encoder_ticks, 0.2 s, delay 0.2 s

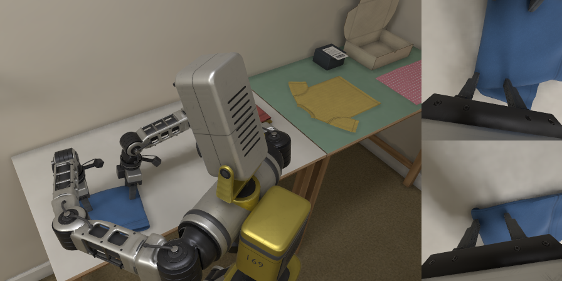R joints 80 24 -93 89 -100 76 10, 474 -48 28, 7 10 -99, -83 55 0, 54. L joints 80 12 -89 52 90 -82 -84, 557 73 26, -7 -10 -99, -84 55 0, 54. Torso joints 390. Base. Camera -234 576 1100, 39 -63 -67, -83 -56 4
2956,2316,993,3059,906,2914,2158,54,2953,2182,1040,2636,3068,1111,1093,54,390,0,0,2048

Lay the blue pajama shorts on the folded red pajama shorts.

2945,2310,988,3045,899,2903,2153,54,2940,2173,1039,2618,3064,1120,1084,54,390,0,0,2048
